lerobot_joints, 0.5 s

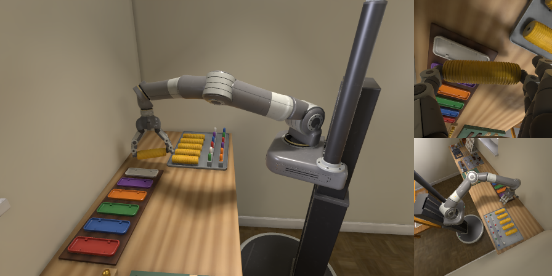R joints -46 67 -64 69 31 100 94, 693 211 125, -10 9 -99, -74 -67 1, 131, tips 0 -80 177, 30 95 176, 0 74 179, -30 95 176. Torso joints 810. Base. Camera 16 959 660, 41 -81 -43, -89 -45 1
{"j1.pos": -46.4, "j2.pos": 66.8, "j3.pos": -63.6, "j4.pos": 68.8, "j5.pos": 31.2, "j6.pos": 100.0, "j7.pos": 93.6, "grip.pos": 86, "thumb_x.pos": 0.0, "thumb_y.pos": -80.1, "thumb_z.pos": 177.0, "index_x.pos": 30.3, "index_y.pos": 94.7, "index_z.pos": 176.3, "middle_x.pos": 0.0, "middle_y.pos": 74.3, "middle_z.pos": 178.8, "ring_x.pos": -30.3, "ring_y.pos": 94.7, "ring_z.pos": 176.3, "t1.pos": 810.2, "forward.pos": 0.0, "left.pos": 0.0, "turn_left.pos": 0.0}

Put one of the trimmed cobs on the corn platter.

{"j1.pos": -46.4, "j2.pos": 73.5, "j3.pos": -66.7, "j4.pos": 61.7, "j5.pos": 40.4, "j6.pos": 99.4, "j7.pos": 116.9, "grip.pos": 76, "thumb_x.pos": 0.0, "thumb_y.pos": -74.3, "thumb_z.pos": 178.3, "index_x.pos": 30.3, "index_y.pos": 94.3, "index_z.pos": 176.4, "middle_x.pos": 0.0, "middle_y.pos": 63.8, "middle_z.pos": 180.3, "ring_x.pos": -30.3, "ring_y.pos": 94.4, "ring_z.pos": 176.4, "t1.pos": 810.3, "forward.pos": -0.2, "left.pos": 0.0, "turn_left.pos": 0.0}
